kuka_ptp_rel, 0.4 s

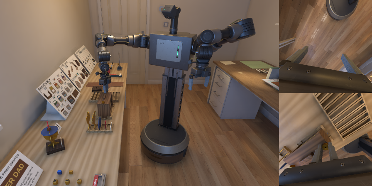R joints 99 48 -114 99 -72 3 45, 514 -376 150, 0 0 -100, -99 -10 0, 20. L joints 130 41 -123 112 -75 25 -153, 484 320 338, 0 1 -100, -78 63 1, 110. Torso joints 751. Base. Camera 1495 437 793, -78 -41 -47, -46 89 1

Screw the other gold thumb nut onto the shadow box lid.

R: PTP_REL {A1 -0.64, A2 0.01, A3 0.28, A4 -0.39, A5 0.05, A6 -0.32, A7 45.37}
R: GRIP(14.6)
L: PTP_REL {A1 -0.38, A2 0.07, A3 -0.07, A4 0.19, A5 0.27, A6 -0.45, A7 0.19}
SET_torso({t1 3.5})
